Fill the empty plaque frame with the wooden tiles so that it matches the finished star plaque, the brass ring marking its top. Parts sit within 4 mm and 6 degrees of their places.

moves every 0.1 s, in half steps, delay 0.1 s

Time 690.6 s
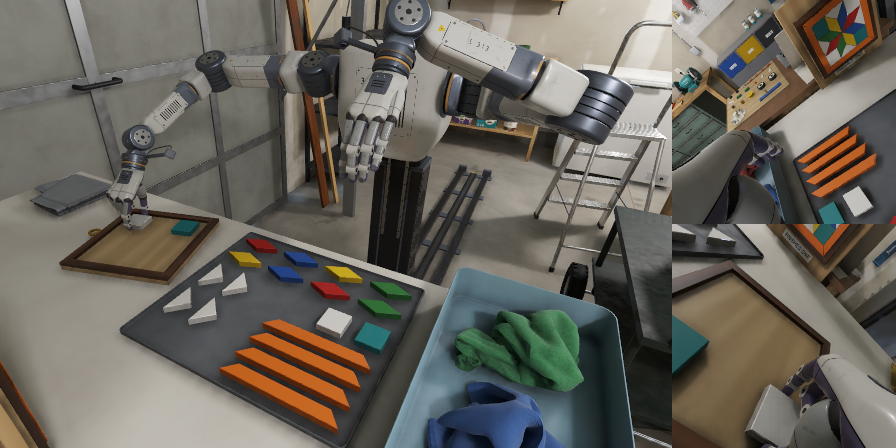C531 R368646488500600500482501402039t515510624i515582626m506545562r490543556l478542551e411562573 L514563403500600500545500589096t515512623i521394624m504394625r487393622l472396602e603541409

Ri500502500m500498508r500498507l501498505
Rm500500506l500499503
R500492500m500501505r500500504
R503482500r500500502l500500502
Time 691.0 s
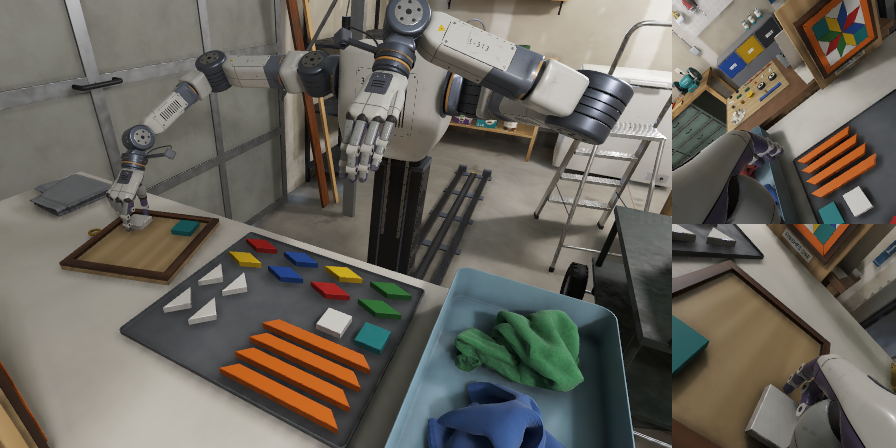C531 R368646488500600501482501402042t515507624i515586626m506543572r490540563l478540556e411562573 L514563403500600500545500589096t515512623i521394624m504394625r487393622l472396602e603541409

R509468495m500500502r500500502
R521460486499502502500r500500502
R541464473r500500502l501500501
R561474461500504500500l501500501
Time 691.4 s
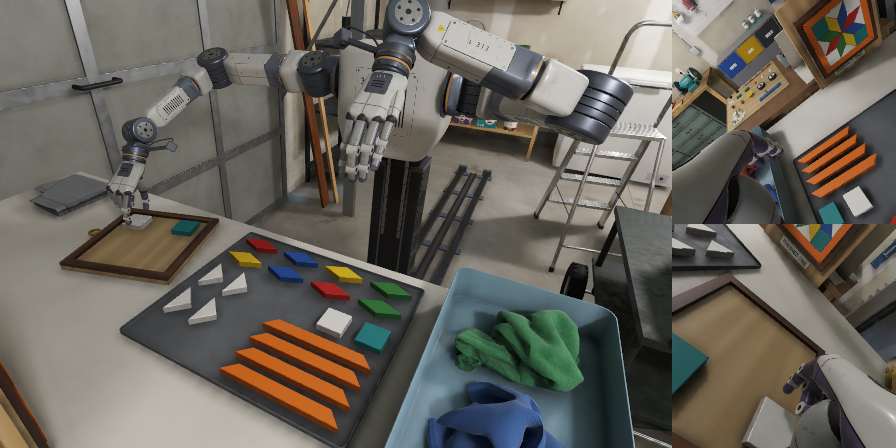C531 R371639486499600500481500402042t515508624i515586626m506544574r490541565l478540558e412560575 L514563403500600500545500589096t515512623i521394624m504394625r487393622l472396602e603541409

R576486451500504497500
R588492442500504497500
R594496441500506500500
R593498443500506500500
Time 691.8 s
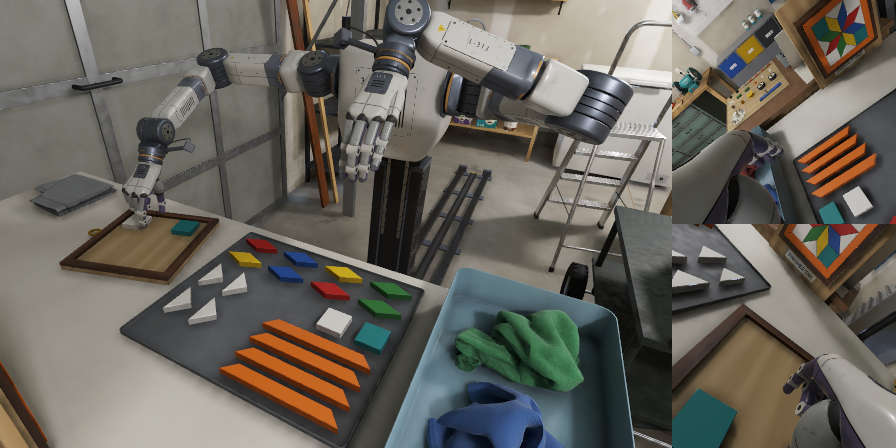C531 R388636475500600500479500402042t515508624i515586626m506544574r490541566l479539559e412560574 L514563403500600500545500589096t515512623i521394624m504394625r487393622l472396602e603541409

R592500440500506500500e487516462
R591502442500506500500e487518455
R592500440e486518449
R593502443501504498500
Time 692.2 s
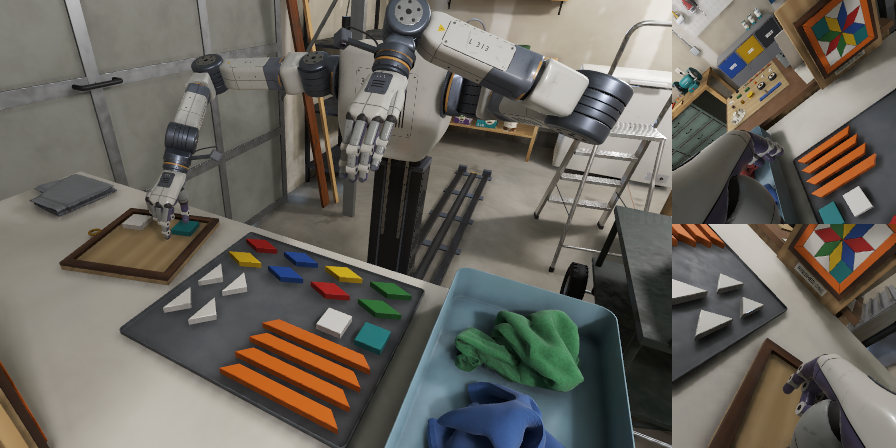C531 R407636463499600500474500403042t515508624i515586626m506544574r490541566l479539559e409563567 L514563403500600500545500589096t515512623i521394624m504394625r487393622l472396602e603541409

R591498442500506500500
R591500442500506500500
R594500441498506499500
R593502443500506500500
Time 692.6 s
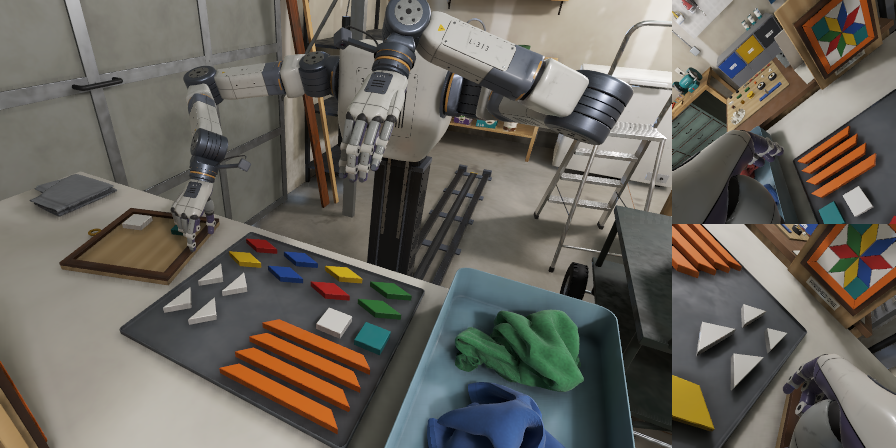C531 R427636450500600500471500404042t515508624i515586626m506544574r490541566l479539559e407570553 L514563403500600500545500589096t515512623i521394624m504394625r487393622l472396602e603541409

R594500441500504500500
R592500440500504500500
R592500440500506500500e521530398
R590500443500506500500
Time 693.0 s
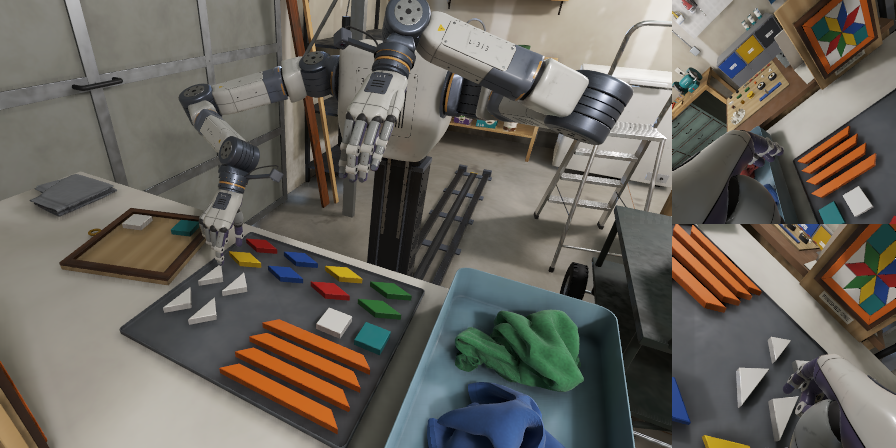C531 R446636438500600500467500406042t515508624i515586626m506544574r490541566l479539559e409578534 L514563403500600500545500589096t515512623i521394624m504394625r487393622l472396602e603541409

R593500443500504500500
R593502443500504500500
R591500442500504500500e550522402
R592500440500506500500e558516403
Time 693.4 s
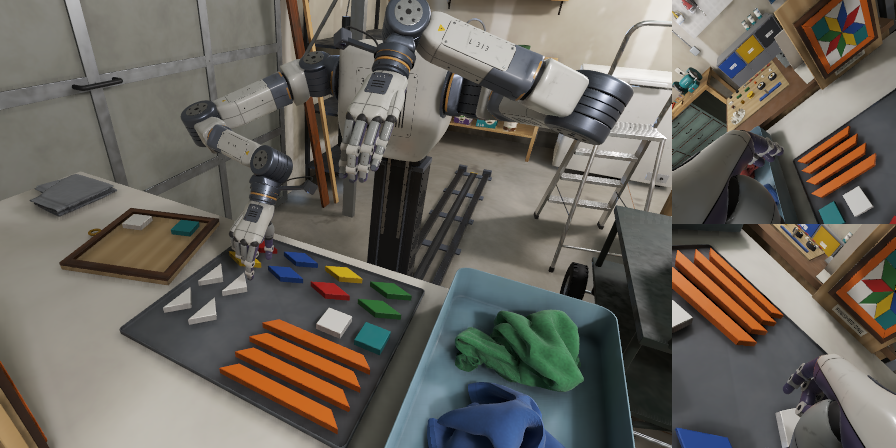C531 R466636425500600500464500407042t515508624i515586626m506544574r490541566l479539559e416584513 L514563403500600500545500589096t515512623i521394624m504394625r487393622l472396602e603541409

R591500442500506500500e565516406
R593500443500504500500e570514413
R593498443500504500500e577512418
R592498440500506500500e583508423
